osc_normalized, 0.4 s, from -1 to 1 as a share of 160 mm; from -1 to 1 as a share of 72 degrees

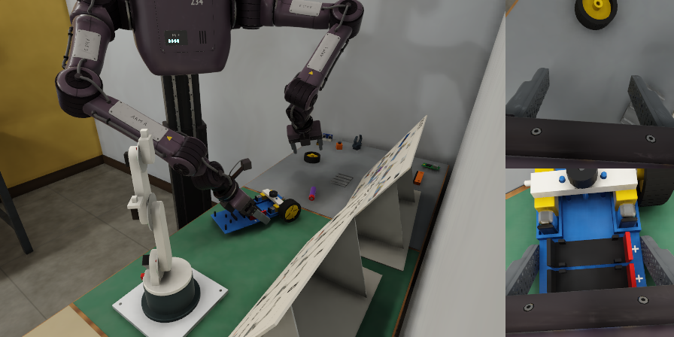R 418 106 22, -10 67 -74, 99 15 1, 99. L 239 381 108, -37 43 -82, 49 84 22, 81. Base. Camera 1122 -178 546, -83 33 -45, 36 93 0

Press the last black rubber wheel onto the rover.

[-0.001, 0.002, 0.000, 0.000, 0.000, 0.000, -0.55, -0.399, 0.328, -0.214, 0.051, 0.307, -0.091, -0.47, 0.000, 0.000, 0.000]
